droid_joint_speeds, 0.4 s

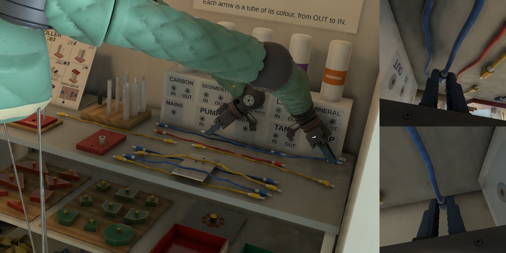R joints 76 18 -108 53 48 -69 106, 1061 -249 887, 40 -51 -76, 79 62 0, 13. L joints 82 11 -119 66 -87 98 -1, 814 99 881, -35 54 -77, -84 -55 0, 13. Torso joints 858. Base. Camera -171 -1197 1535, 53 77 -37, 84 -53 9

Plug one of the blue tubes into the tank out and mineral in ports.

[0.12, 0.24, -0.02, 0.35, -0.10, 0.32, -0.42, 1.00, 0.08, -0.13, -0.09, 0.04, -0.24, -0.06, -0.45, 1.00, -0.001, 0.000, 0.000, 0.000]
